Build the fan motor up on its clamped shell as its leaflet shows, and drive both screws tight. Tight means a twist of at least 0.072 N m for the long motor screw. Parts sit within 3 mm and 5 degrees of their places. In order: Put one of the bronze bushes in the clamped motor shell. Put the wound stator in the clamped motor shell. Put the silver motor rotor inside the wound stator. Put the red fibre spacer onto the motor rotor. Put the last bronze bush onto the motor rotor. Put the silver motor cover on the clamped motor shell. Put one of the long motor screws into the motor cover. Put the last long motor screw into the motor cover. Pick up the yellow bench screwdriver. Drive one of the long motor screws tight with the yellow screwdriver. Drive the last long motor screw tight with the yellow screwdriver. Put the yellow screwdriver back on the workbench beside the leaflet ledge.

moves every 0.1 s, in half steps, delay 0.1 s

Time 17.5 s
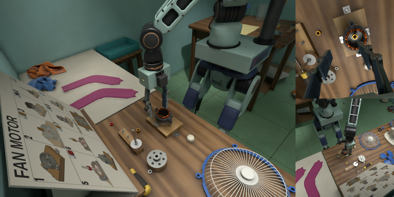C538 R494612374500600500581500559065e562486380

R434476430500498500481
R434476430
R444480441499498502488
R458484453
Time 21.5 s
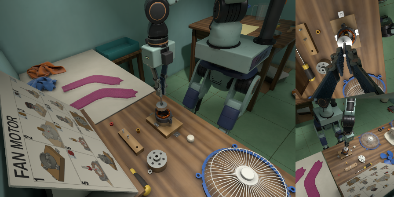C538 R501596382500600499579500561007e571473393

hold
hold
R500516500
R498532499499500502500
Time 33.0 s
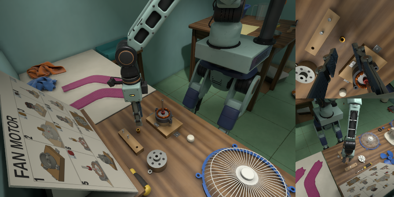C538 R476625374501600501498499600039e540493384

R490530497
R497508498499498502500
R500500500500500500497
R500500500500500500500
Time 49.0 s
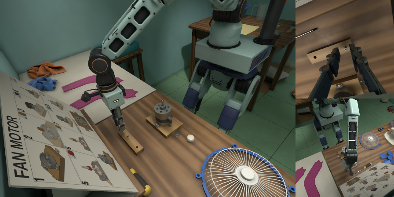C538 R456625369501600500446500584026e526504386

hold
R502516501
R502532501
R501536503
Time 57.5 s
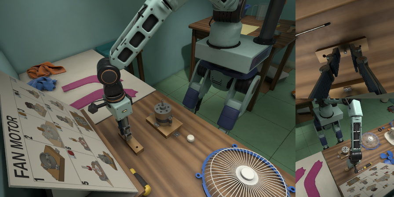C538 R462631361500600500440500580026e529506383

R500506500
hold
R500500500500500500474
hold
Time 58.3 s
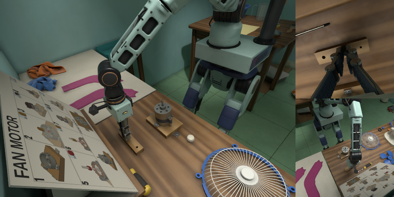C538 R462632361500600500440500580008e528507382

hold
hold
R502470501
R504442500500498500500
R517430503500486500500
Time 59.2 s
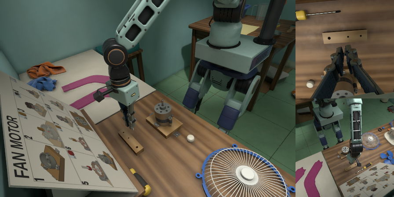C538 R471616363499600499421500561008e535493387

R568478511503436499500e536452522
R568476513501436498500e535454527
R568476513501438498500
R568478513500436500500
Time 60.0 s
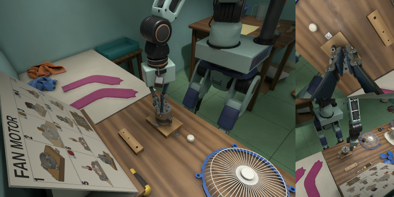C538 R500606369499600500405499469008e549472402

R552498509500442500500
R537522507500464500500
R523538504501486498500
R511530501
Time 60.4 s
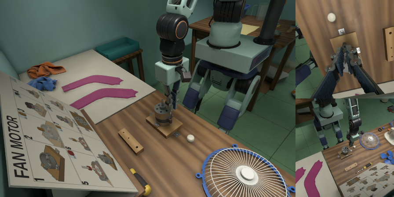C538 R511608371499600500421499438008e553468407

hold
hold
hold
R494506503
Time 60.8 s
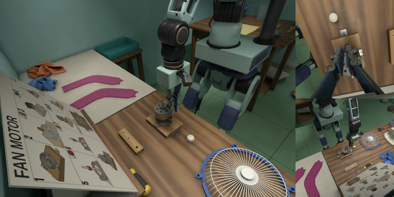C538 R511610371500600500421500438008e551469405

R488512509498500499500
R489514507
R494514503
R497514501
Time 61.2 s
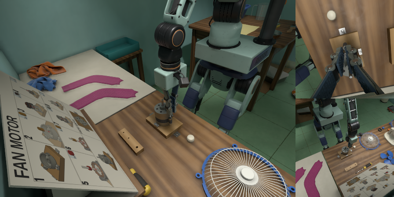C538 R509612372501600499421500438008e549470405

R500514500
R500514500
R500516500499500502500
R500518500
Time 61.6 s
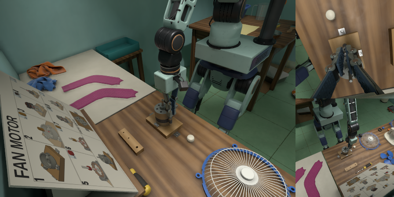C538 R509616372501600499421500438008e547472404

R500522500
R500520500
R500516500
R500510500
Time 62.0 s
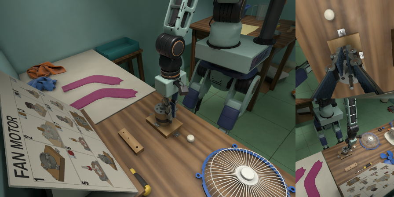C538 R509620372500600499421500438008e545474402

hold
hold
R498500499500500500514
R498498499500500500509
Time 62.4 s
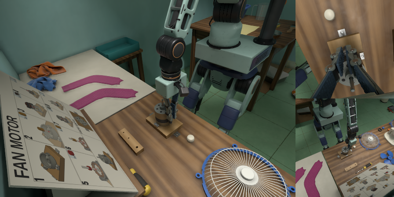C538 R510621372500600499421499438008e544475401

hold
R499498502
hold
R500500500
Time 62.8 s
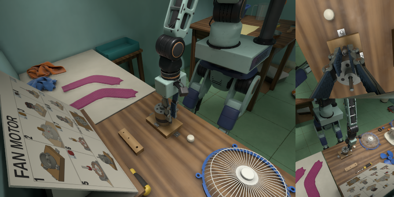C538 R509621372500600499421499438017e544475401

R501496498
R500472500e521484507
R497444498
R485436487499500502500
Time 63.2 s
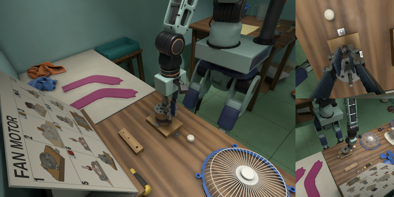C538 R509616372500600499421499438017e546473402

R467448472498500503500
R444484452496498507500
R426520440492498509500
R418540433492498509500
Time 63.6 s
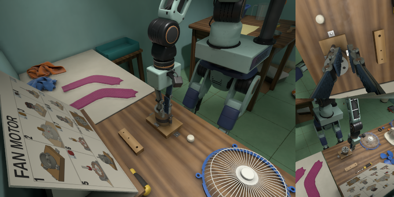C538 R500609364496600496422495438017e549471404

R418544433492498509500
R420546434491498511500
R420546434490498513500
R420546434490498513500e464564461
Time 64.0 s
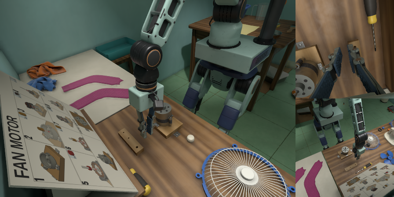C538 R483619349490599491424486437017e538483395

R422544435491498511500
R437536448492500509500
R452526463493500508500
R474514481
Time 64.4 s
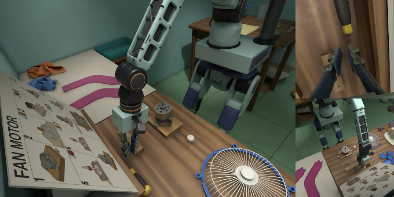C538 R468627337483598486425478437017e531497387

R492504493498500503500
hold
hold
R501520489495500504500
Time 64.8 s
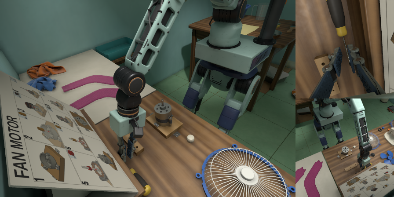C538 R466628335482597485426476437017e529500386

R504538481492500509500
R504540484493500508500
R501528487494500506500
R498524492
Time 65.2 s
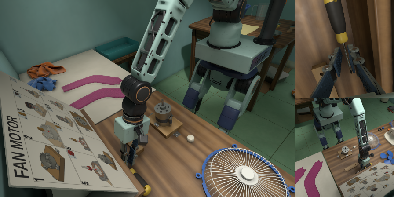C538 R467635332477595480427470439017e529503384

R497522494
R495512497
hold
hold
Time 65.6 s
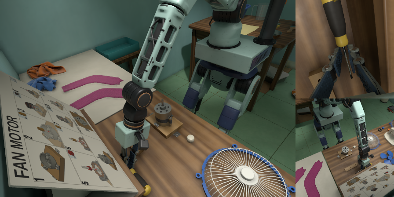C538 R466638331476595480427469439017e528506383

R500502500500500500483
hold
hold
hold
hold
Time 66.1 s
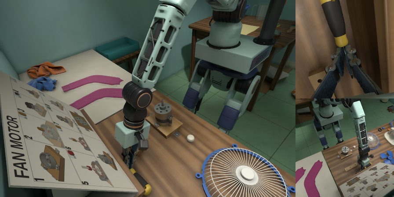C538 R466639331476595480427469439006e528506383

hold
hold
hold
R509490508
R519482515
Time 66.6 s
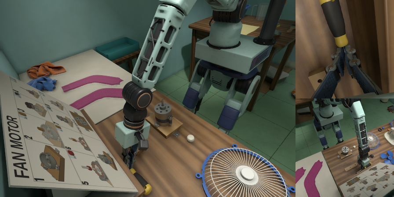C538 R466639331476595480427469439005e528506383

R528470520
R535462524
R550464529
R567474531501502498500
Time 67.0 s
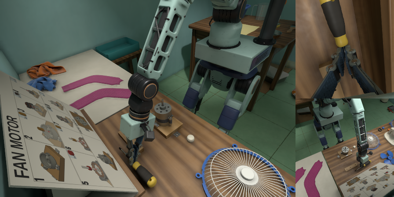C538 R472633335476595479427468439005e531498386

R582486530501504498500
R584496529503504499500
R575508526503504499500
R560520520
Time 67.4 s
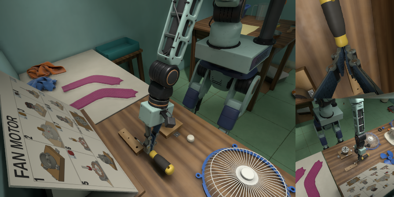C538 R488629342476595480426468440005e541488388

R540532515
R521536507
R508532502
R503524502
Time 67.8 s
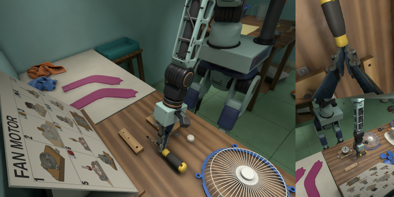C538 R497635346476595481426469441005e543489385

R500512500
hold
hold
hold
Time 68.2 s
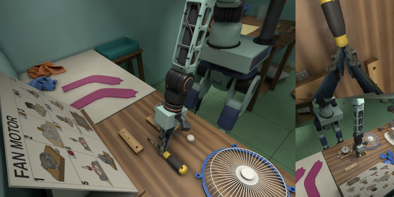C538 R498638346476595481425469441005e542491384

R500500500500500500514
R500500500500500500511
hold
hold
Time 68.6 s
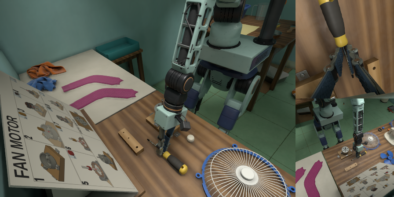C538 R498638346476595481425469441017e542491384

hold
hold
R503490502500500500508
R509468508
R514454503501500498517
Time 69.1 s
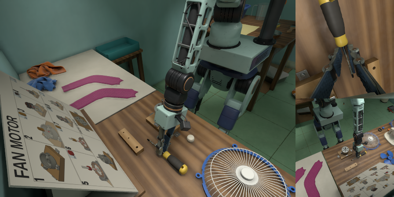C538 R498637346476595481425469441018e542491384

R519454490504500493500
R524468470512500484510e534492489
R526486446519500474500
R528498435523500472506
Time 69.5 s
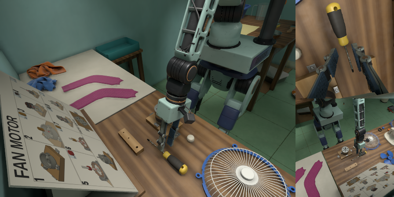C538 R502628344481597485424476440041e548485386

R523500444521500475500
R517500461513500482500
R506500485505500491500
R501500498
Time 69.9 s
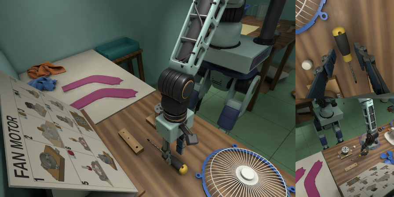C538 R507628332499600500422499438046e549494378

hold
hold
R502516501500496500500
R502530504500492500500
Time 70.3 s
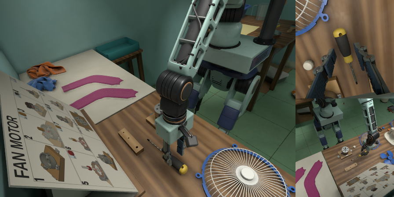C538 R507628332500600500422500438046e548495378

R501536503
R500532500
R500530500
R500526500
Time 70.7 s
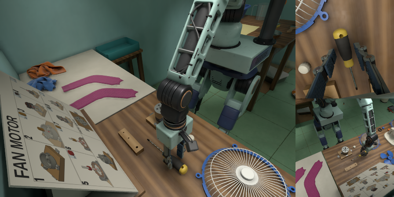C538 R508635333500600500424500435046e546499376

R500516500
hold
hold
R500498500500500500474
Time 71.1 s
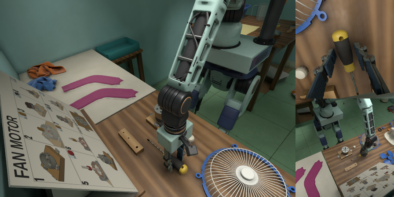C538 R508639333500600500424500435046e545501375

hold
hold
hold
hold
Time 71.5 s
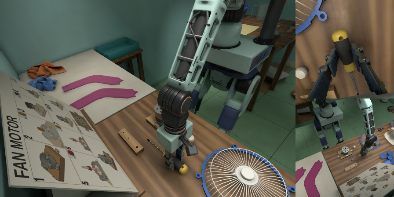C538 R508638333500600500424500435033e546501375

hold
hold
hold
R500478500
R500454500497500498500
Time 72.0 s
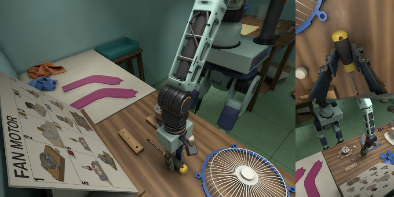C538 R508638333500600500424500435032e546501375

R506432501481500485500
R514424499467502472500e440436590
R532420500464504470500e446438596
R556428499467504472500e461446588
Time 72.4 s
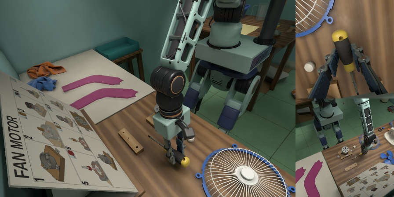C538 R509626333510599487423500436032e540490386

R575452506468502475500e463460582
R576480516472502477500
R551506524479502484500
R522522526490500490500
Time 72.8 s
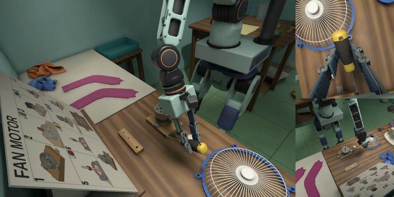C538 R523615334527590465422499438032e531481404

R505520516
R502508505499500497500
hold
hold
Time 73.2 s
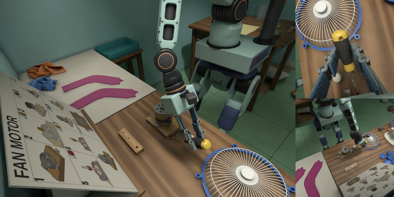C538 R526618338531587461421500438032e525483409

R493498508502500501500
R488492516504500505500
R483474525511500509500
R475458532520500514500
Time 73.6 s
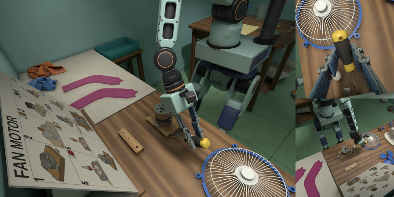C538 R525617339530587461421500438032e526482409

R470450536524500518500
R468452540524500518500
R468460544524500518500
R463466548526500519500
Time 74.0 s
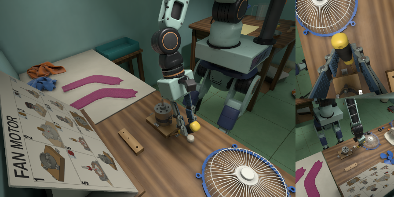C538 R519608347520595474421500438031e540473408

R462472552526500519500
R462480552526500519500
R463488548525500517500
R471494539520500514500
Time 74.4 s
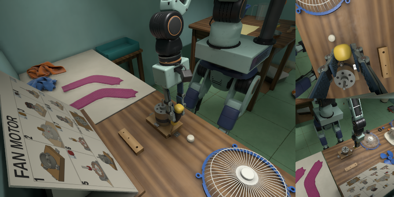C538 R511601358507599491421500438031e549469408

R482504524511500509500
R492512509506500506500
R499512502
hold
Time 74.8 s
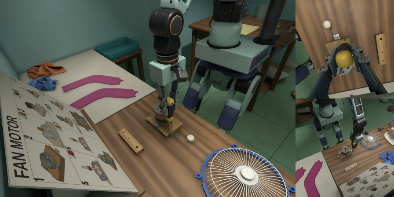C538 R506602363501600499421500438031e551469406

hold
R503490499502494501500
R505478496502484501500
R503462495502458501500e512488516
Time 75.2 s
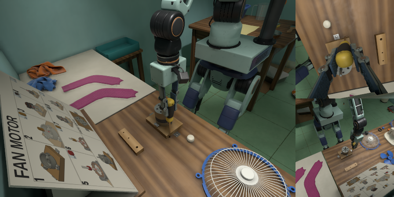C538 R507602363500600500422500437031e551469406

R501454498500432500500e510484526
R504444509500416500500
R506438517500410500500
R510440526500406500500
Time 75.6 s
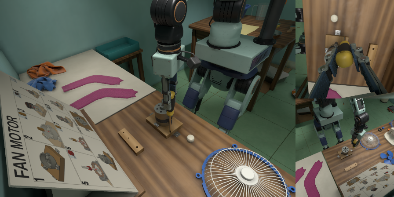C538 R507592363500600500458500409031e554465412

R514450533501410498500
R513466535503426499500
R511482529500446500500
R506494517500470500500
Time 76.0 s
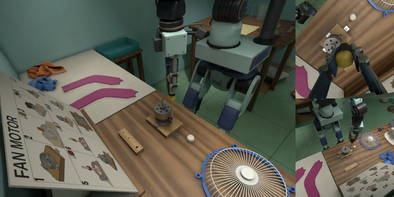C538 R510581370500600500522500402031e558460423

R502498505
hold
hold
R488502505500500496500
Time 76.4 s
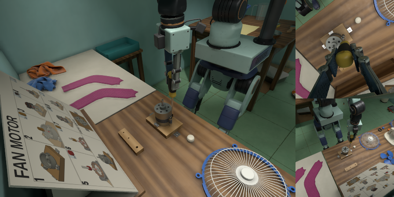C538 R510580372500600500534500406031e559459426

R478506511502500492500
R482514508
R495516502501508498500
R500510500500546500500
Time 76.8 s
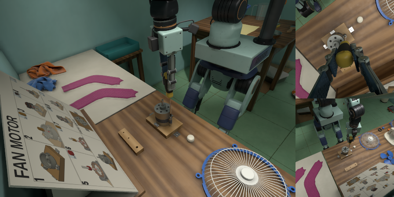C538 R507582373504600501534500406031e555461424

R502504501500586500500
R502504501500604500500
R502504501500608500500
R502504501498608499500
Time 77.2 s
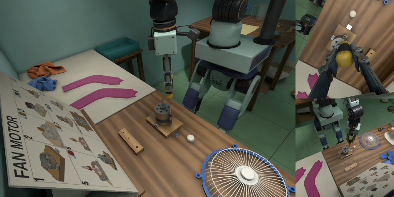C538 R507583374503600500482501402031e556461423

R500506500497610501500
R501506498497610501500e518498492
R501504498498602499500
R501504498499566502500
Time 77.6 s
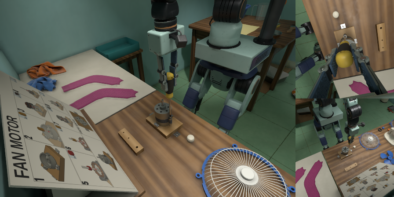C538 R508583374502600498416501446031e559460422

hold
hold
hold
R500504500497546501500
